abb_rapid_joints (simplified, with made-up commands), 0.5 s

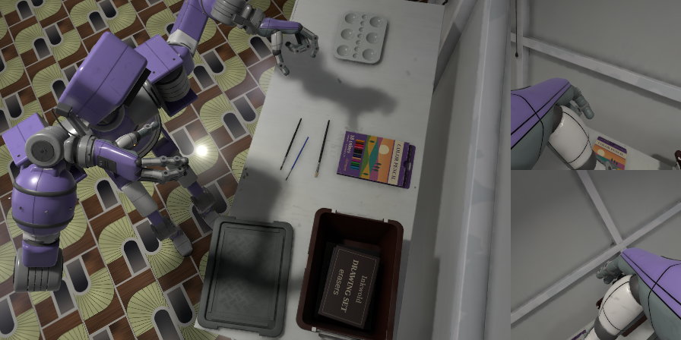R joints 124 24 -35 124 -109 87 -60, 358 68 497, 5 92 -40, 100 -1 9, 96, tips 15 -12 123, 21 106 124, 4 106 125, -13 107 122. L joints 116 131 -46 140 80 -74 103, 293 464 351, 76 -11 -64, -24 -96 -13, 44, tips 15 -4 124, 16 -81 115, 6 -44 74, -10 -40 66. Torso joints 446. Camera 834 21 1265, -38 17 -91, 60 79 -10
T_ROB_R: MoveAbsJ [123.6,24.3,-35.2,124.2,-108.8,87.1,-59.9], v10, fine, tool0;
T_ROB_R: g_MoveTo 96.0;
T_ROB_R: Set_thumb [14.9,-12.0,123.1];
T_ROB_R: Set_index [21.1,105.6,124.2];
T_ROB_R: Set_middle [3.9,106.3,125.3];
T_ROB_R: Set_ring [-12.6,106.7,121.6];
T_ROB_L: MoveAbsJ [116.4,130.8,-46.4,140.0,79.6,-73.6,103.1], v10, fine, tool0;
T_ROB_L: g_MoveTo 43.6;
T_ROB_L: Set_thumb [15.3,-3.9,123.8];
T_ROB_L: Set_index [15.8,-81.4,115.0];
T_ROB_L: Set_middle [5.9,-43.5,74.1];
T_ROB_L: Set_ring [-9.9,-40.4,66.1];
Set_torso [446.5];

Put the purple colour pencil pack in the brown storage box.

T_ROB_L: MoveAbsJ [112.9,127.7,-67.1,139.0,56.6,-57.4,93.0], v200, fine, tool0;
T_ROB_L: g_MoveTo 23.2;
T_ROB_L: Set_thumb [15.8,-15.9,107.1];
T_ROB_L: Set_index [15.9,-78.3,107.5];
T_ROB_L: Set_middle [6.9,-43.5,74.1];
T_ROB_L: Set_ring [-9.9,-39.5,66.1];
